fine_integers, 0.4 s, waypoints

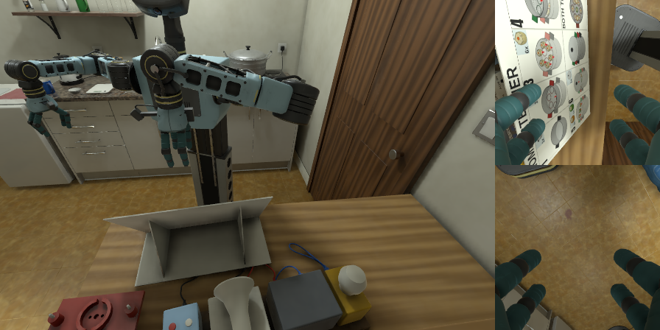R 236 -501 260, 0 -1 -100, 98 -22 0, 64, tips 19 -40 131, 19 40 131, -19 40 131, -19 -39 131. L 365 159 363, 0 0 -100, -92 -38 0, 64, tips 19 40 131, 19 -40 132, -19 -39 131, -19 40 131. Base. Camera 780 465 697, -76 -22 -61, -29 96 2
23625,-50090,26032,24485,19575,-37,6370,1857,-3986,13126,1857,4004,13110,-1857,4019,13100,-1857,-3939,13147,36460,15918,36267,-26117,17444,-8,6378,1867,3987,13097,1857,-4011,13164,-1857,-3944,13113,-1857,3975,13142,0,0,0

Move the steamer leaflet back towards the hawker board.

done
